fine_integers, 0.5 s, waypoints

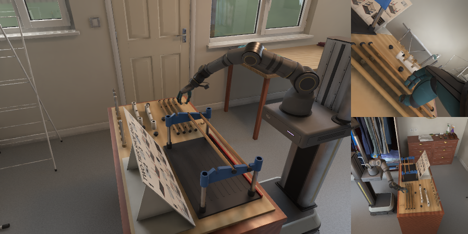R 515 -369 94, 15 0 -99, 99 -1 15, 23, tips 13 21 105, 20 57 105, 5 57 105. Base. Camera 923 739 704, -26 -82 -51, -95 32 -2
51519,-36924,9364,21491,21391,1698,2340,1266,2118,10464,1956,5692,10526,543,5744,10522,0,0,0

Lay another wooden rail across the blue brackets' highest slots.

51514,-36937,8847,21502,21261,1688,2360,1248,2148,10471,1962,5711,10530,546,5751,10519,1,11,0
